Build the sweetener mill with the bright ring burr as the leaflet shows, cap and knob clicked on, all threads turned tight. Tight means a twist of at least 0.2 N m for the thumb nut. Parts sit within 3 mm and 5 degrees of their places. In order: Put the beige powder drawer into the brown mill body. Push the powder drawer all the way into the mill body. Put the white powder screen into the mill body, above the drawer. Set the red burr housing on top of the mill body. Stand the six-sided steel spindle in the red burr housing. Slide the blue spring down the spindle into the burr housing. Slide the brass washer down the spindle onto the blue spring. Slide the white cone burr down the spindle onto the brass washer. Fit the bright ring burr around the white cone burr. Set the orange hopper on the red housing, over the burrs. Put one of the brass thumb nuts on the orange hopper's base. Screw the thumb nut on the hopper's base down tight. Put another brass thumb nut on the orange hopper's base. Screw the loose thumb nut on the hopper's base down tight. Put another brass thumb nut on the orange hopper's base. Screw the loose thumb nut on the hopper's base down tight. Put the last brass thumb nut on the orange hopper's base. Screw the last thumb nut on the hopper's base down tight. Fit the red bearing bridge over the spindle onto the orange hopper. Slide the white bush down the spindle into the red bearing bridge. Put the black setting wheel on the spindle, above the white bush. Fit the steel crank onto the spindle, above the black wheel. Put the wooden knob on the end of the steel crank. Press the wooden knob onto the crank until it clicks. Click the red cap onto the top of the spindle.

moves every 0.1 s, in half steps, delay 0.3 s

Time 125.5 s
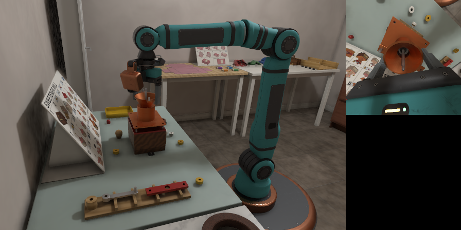C523 R478581467500600500590500456091

R502510499
R502508499
R502508499
R503504501
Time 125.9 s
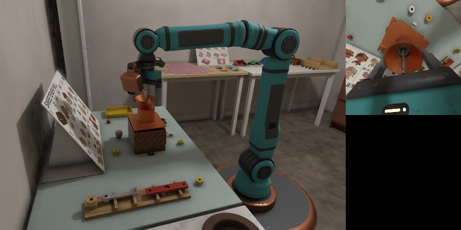C523 R478583467500600500590500456091

hold
R503498501
hold
hold
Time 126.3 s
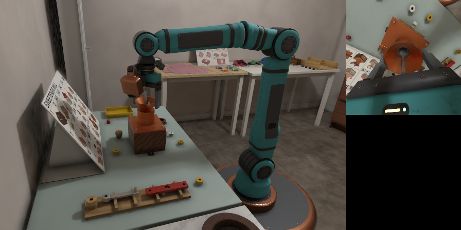C523 R478585467500600500590500456091

R503496501
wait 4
R502496499
R502498499500500500519
hold
hold
hold
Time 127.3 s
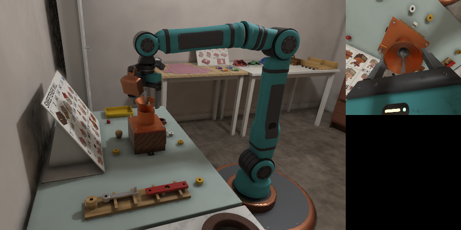C523 R478585467500600500590500456091

R503496501
R503480501
R503456501
R504424500500498500500
R509398500500496500500
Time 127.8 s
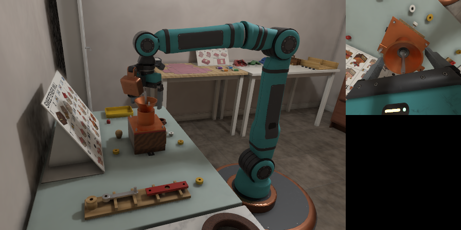C523 R478585467500600500590500456110

R521390501504488498500
R536398501510480497478
R553430500517470494500
R568464502521460493460
